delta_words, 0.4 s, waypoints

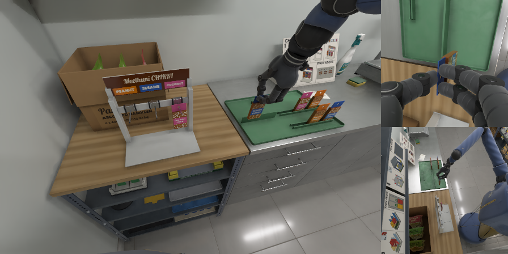R 285 354 530, -7 94 33, 23 34 -91, 0, tips 0 -20 176, 15 0 172, -15 0 171. Base. Camera 553, 0 70 72, 100 0 0

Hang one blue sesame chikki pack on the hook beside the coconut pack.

R left 130 up 8 near 72 ccw 1 tipleft 1 open 1t500506498i500496498m500497499 B500500500
